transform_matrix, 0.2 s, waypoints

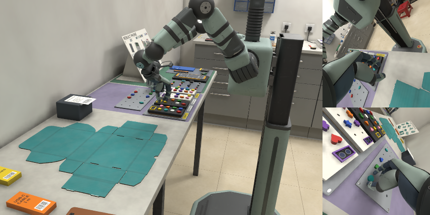R 539 -124 14, -1 0 -100, 1 100 0, 14, tips 13 20 104, 13 59 106, 6 36 63, -8 34 56. L 373 286 116, -1 0 -100, 51 86 0, 21, tips 12 -23 105, 20 -56 105, 5 -56 106, -8 -34 55. Base. Camera 48 1477 557, 25 -90 -36, -96 -28 4
right matrix: -1.000 0.007 -0.006 0.539 0.007 1.000 0.003 -0.124 0.006 0.003 -1.000 0.014; gripper: 0.014; thumb: 0.013 0.020 0.104; index: 0.013 0.059 0.106; middle: 0.006 0.036 0.063; ring: -0.008 0.034 0.056
left matrix: -0.860 0.511 -0.007 0.373 0.511 0.860 0.002 0.286 0.007 -0.002 -1.000 0.116; gripper: 0.021; thumb: 0.012 -0.023 0.105; index: 0.020 -0.056 0.105; middle: 0.005 -0.056 0.106; ring: -0.008 -0.034 0.055
base: 0.000 0.000 0.000

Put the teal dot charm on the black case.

right matrix: -1.000 0.012 0.001 0.539 0.012 1.000 0.002 -0.124 -0.001 0.002 -1.000 0.012; gripper: 0.009; thumb: 0.013 0.024 0.104; index: 0.013 0.054 0.106; middle: 0.005 0.036 0.062
left matrix: -0.864 0.504 -0.008 0.373 0.504 0.864 0.001 0.286 0.008 -0.003 -1.000 0.115; middle: 0.005 -0.057 0.105
